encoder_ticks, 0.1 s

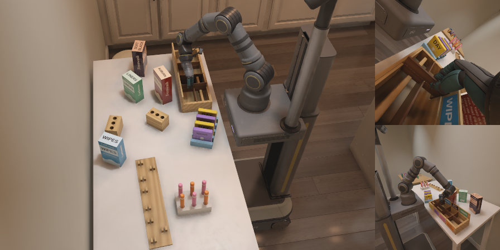R joints 43 33 -6 105 33 79 -153, 325 -167 75, 1 13 -99, 4 99 13, 0, tips 13 34 104, 18 43 106, 4 45 105. Torso joints 575. Base. Camera 539 1170 1373, -10 -64 -76, -99 14 1
2533,2424,1984,3246,2421,2951,306,0,13,34,104,18,43,106,4,45,105,575,0,0,2048

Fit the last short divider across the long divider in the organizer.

2534,2425,1984,3250,2421,2946,303,0,18,66,85,15,21,93,4,35,100,575,0,0,2048
